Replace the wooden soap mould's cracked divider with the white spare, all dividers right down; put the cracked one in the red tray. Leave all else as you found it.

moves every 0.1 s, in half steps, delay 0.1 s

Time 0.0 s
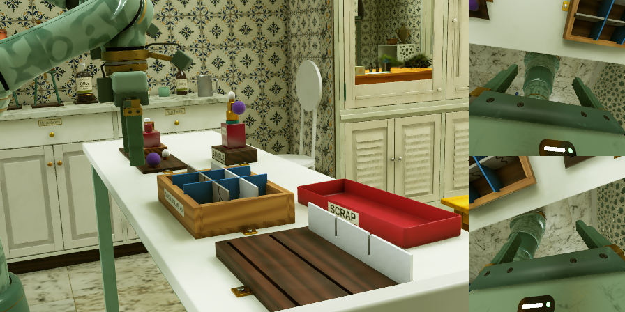C511 R458541463499600500525500403110e395507437 L438526542500600500526500403110e409469609

hold
R500504500 L500504500e506492502
R500518500e500520500 L498518499e517484505
R500536500e500536500 L498536499e523490504
R500548500e497546503 L500548500e521500503
R500552500e495548506 L500552500e518508500
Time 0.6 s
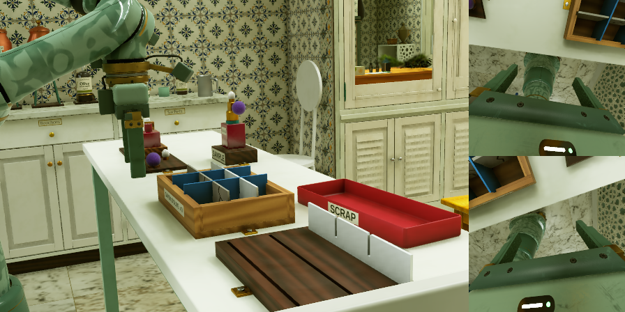C511 R458549463499600500525500403110e395514437 L438534542500600501526501403110e413467609

R498548499e497544503 L499546502e517510499
R497540500e501542498 L499538502e517508499
R499526502e508536488 L500524500e517500499
Le513488498
hold
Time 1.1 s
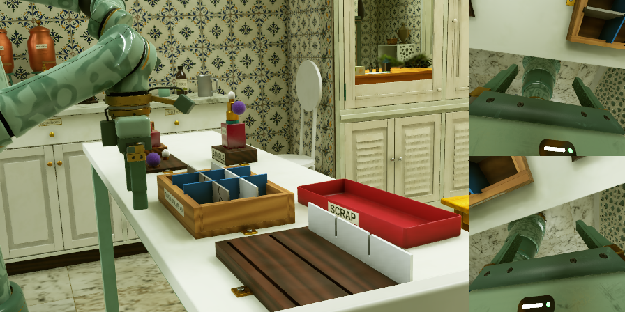C511 R458558463499600500525500403110e395524436 L438543543500600500526500403110e417468609

hold
R497500500 L497502500
hold
B500499501
B501494505
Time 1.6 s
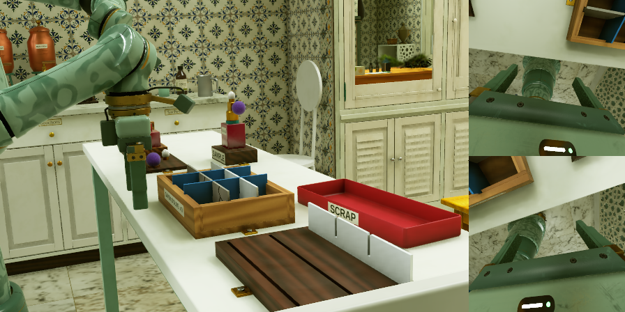C511 R458558463499600500525500403110e395523436 L438543543500600500526500403110e417467609

B502485512
B503475521
B505467529
B506460534
B507454539
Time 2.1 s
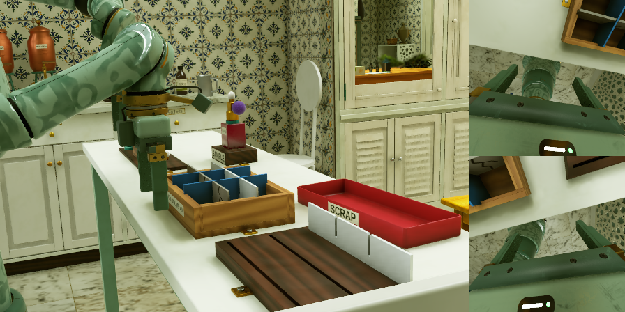C511 R468558459499600500534500406110e408523426 L441543536500600500534500406110e415467601

B508451542
B508449544
B508450543
B507454539
B507458535
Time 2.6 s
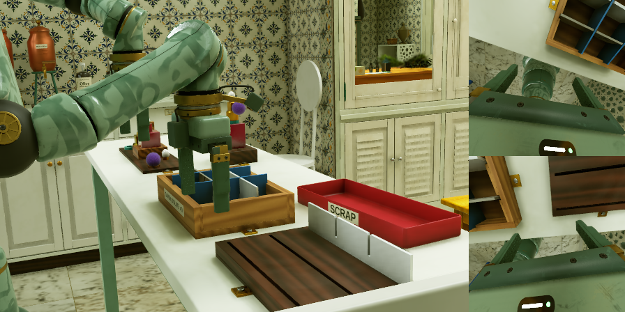C511 R487558454499600500547500412110e429523414 L449543526500600500547500412110e414467588

B505465530
B504474523
B502483515
hold
hold
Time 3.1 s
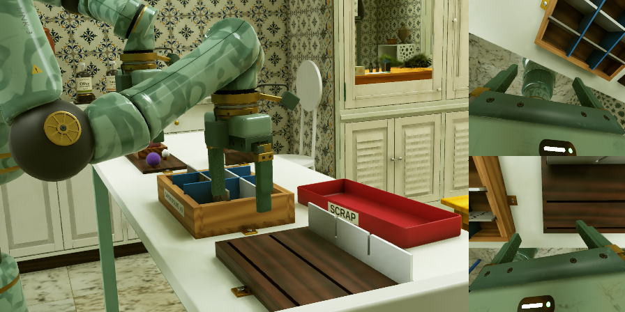C511 R498558452499600500555500416110e447523407 L454543521500600500555501416110e413467578

hold
hold
hold
R498498517500502500460 L505496515500498500460
R494496540500506500460 L508492536500494500460
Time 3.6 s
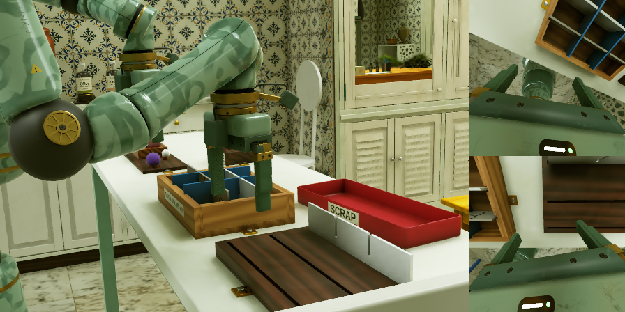C511 R498558454499600500554500416104e447523408 L454542522500600500555501417095e413467579

R491496564500508500460 L511488560500490500460
R488496583500510500460 L516484578500486500460
R489494594500512500462e521500567 L520482589500484500462
R489494597500514500500e519498572 L520482589500484500500
R489494594500514500500e509498577 L520482584500486500500
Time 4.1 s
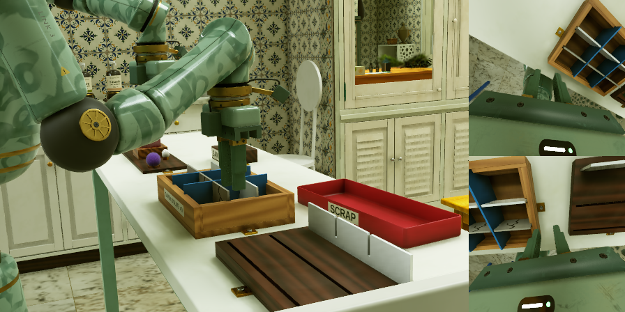C511 R495557476499600499545500411026e452524424 L459538543500600500565500424026e405464587

R488494596501514498500e502496582 L516482578500486500500
R488496593501512498500 L512486559500490500500
R490500584500510500500 L508492539500494500500
R493508560500508500500 L503496518
R495514536503506500500 L500498506
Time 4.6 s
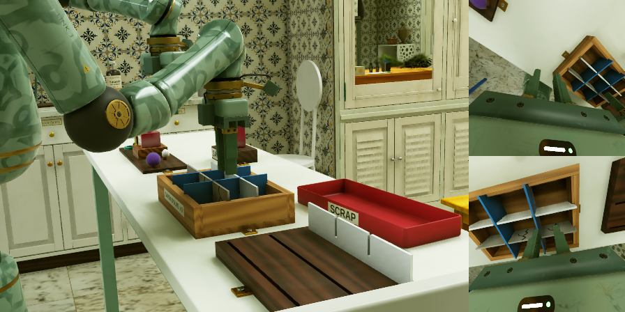C511 R493557499499600499535499406026e451522445 L462536557499600499571500430026e401462591

R497510513
R499504502
hold
hold
R500520500
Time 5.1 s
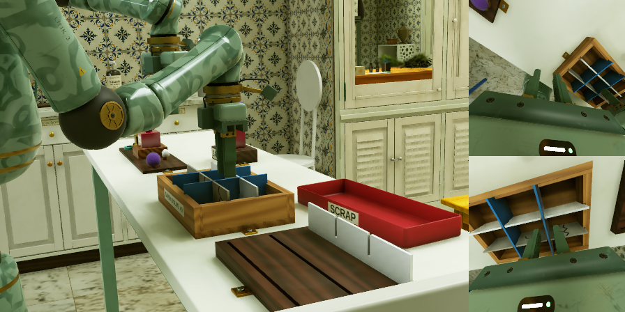C511 R493558501499600500534500406026e449522448 L462535557499600500571500430026e401462591

R499542502
R499544502e462506522
R498534499e471502517
R498518499
hold
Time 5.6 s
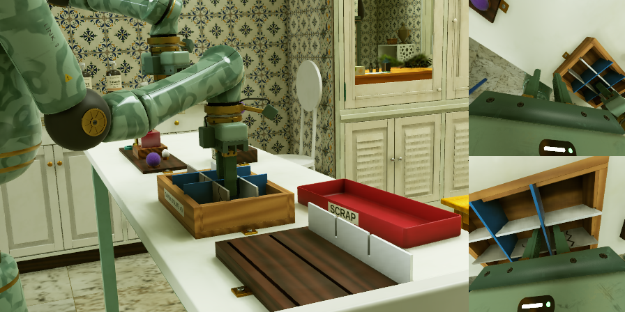C511 R492568501499600500534500406026e442523452 L462535557499600500571500430026e401462591

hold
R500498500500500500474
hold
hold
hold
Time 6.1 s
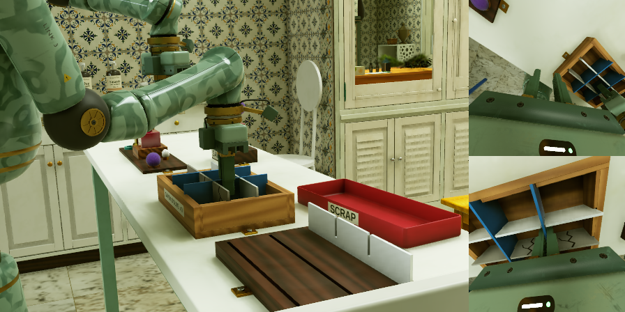C511 R492568501499600500534500406003e442523452 L462536557499600500571500430026e401462591

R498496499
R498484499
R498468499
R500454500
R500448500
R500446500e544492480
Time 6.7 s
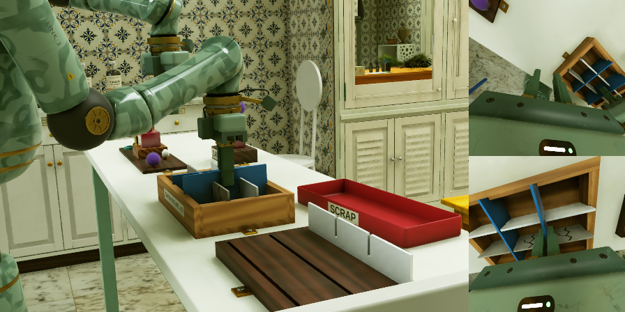C511 R492560501499600500534500406004e446522450 L462535557499600500571500430026e401462591

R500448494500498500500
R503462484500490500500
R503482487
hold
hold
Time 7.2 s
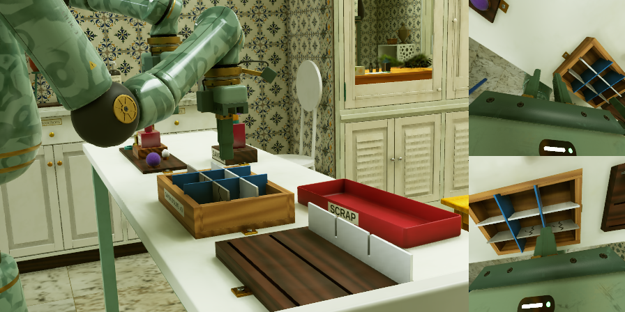C511 R493550499499600500538500408000e454521444 L462535557499600500571500430026e401462591

R499502502500500500526
R497510503500502500500
R498522506500504500500
R498528509500504500500
R496532510500504500500
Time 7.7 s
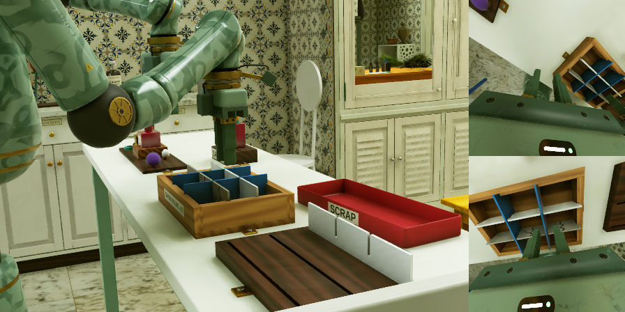C511 R493554500499600500537500407026e449522448 L462535557499600500571500430026e401462591

R498542506501504498500
R499550502e464506516
R500548500e475504510
R500538500
R498520499
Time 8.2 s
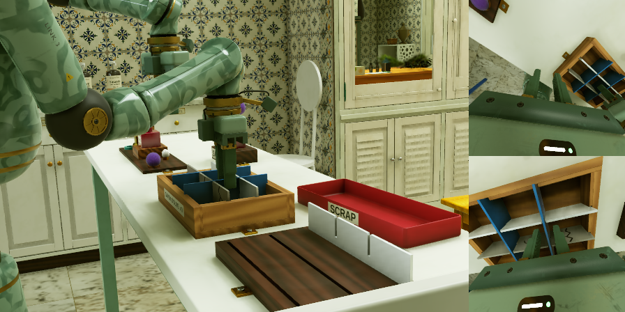C511 R492565501499600500535501406026e442523452 L462535557499600500571500430026e401462591

hold
R500500500
R500500500500500500474
hold
hold
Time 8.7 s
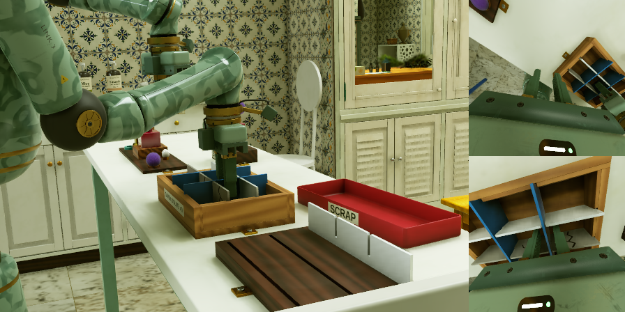C511 R492568501499600500535501406003e440523453 L462535557499600500571500430026e401462591

hold
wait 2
R500482500
R500466500
R498454499
R498446499e533496484
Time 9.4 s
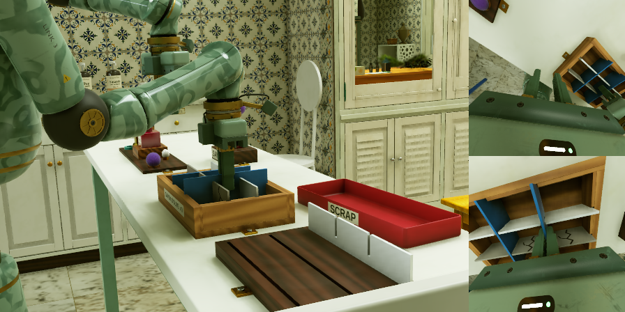C511 R492563501499600500535501406003e443523452 L462535557499600500571500430026e401462591

R498444499e545492479
R501448496499498502500
R507456480499486502500
R513468458500474500500
R518482446500466500500
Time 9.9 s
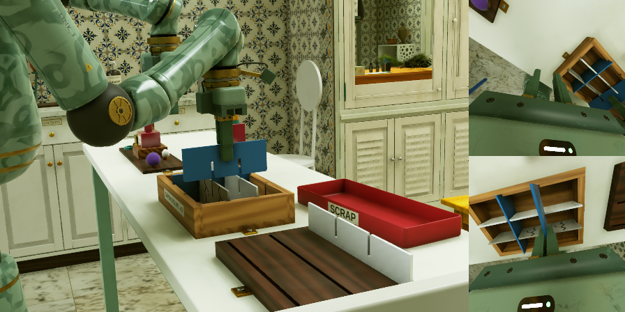C511 R493550498500600500541500409003e455521442 L462536557499600499571500430026e401462591

R520494441499462502500
R522500442499462502500
R522500442500462500500
R520500443500462500500e515494444
R520500441500462500500
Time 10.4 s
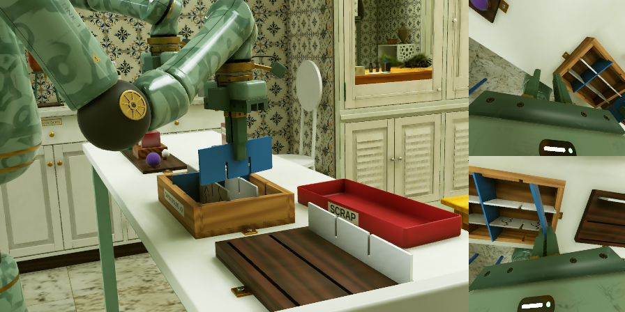C511 R499548483499600501570501429003e461520426 L462536557499600499571500430026e401462591

R522498442500462500500
R522498442500462500500
R522500442498462499500
R522500442498462499500 L500500497
R522498442499462502500 L508506485500504500500
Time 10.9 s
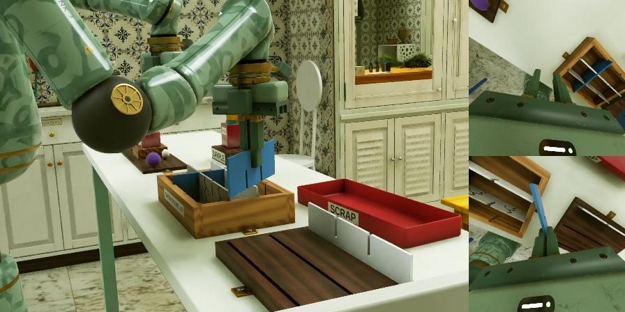C511 R505548467500600500591500459003e462517413 L462536557499600500571500430026e401462591

R520498441499462502500 L518514473500510500500
R522500442500462500500 L531524453500516500500
R522500442501462498500 L541532438500522500500
R522500442500462500500e491496471 L546538429501524498500
R520500443498462499500e487500481 L549540426501526498500
